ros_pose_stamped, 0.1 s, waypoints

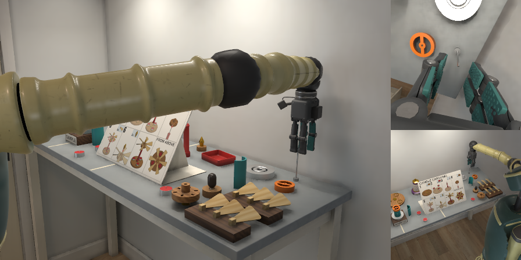R 1018 -117 980, 0 0 -100, 96 27 0, 41. Camera 117 -923 1317, 52 82 -24, 85 -53 0
pose: {position: {x: 1.0177, y: -0.1170, z: 0.9804}, orientation: {x: 0.605, y: 0.796, z: -0.001, w: 0.002}}
gripper: {position: 0.0405}

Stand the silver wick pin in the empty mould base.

pose: {position: {x: 1.0171, y: -0.1166, z: 0.9653}, orientation: {x: 0.605, y: 0.796, z: 0.000, w: 0.003}}
gripper: {position: 0.0195}
